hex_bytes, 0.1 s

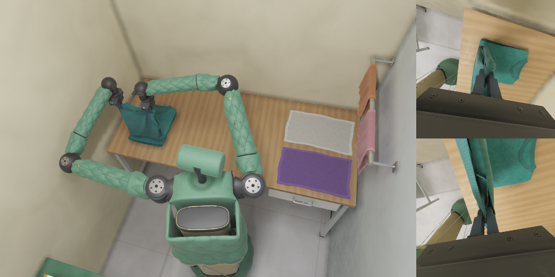R -508 1512 1191, 1 100 0, 24 0 97, 7. L -712 1512 1243, 1 100 0, 25 0 97, 8. Base. Camera 2698, -8 84 54, 100 10 0

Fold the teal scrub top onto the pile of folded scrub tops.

8377E086D800800800F448377E986B800800800F56800800800
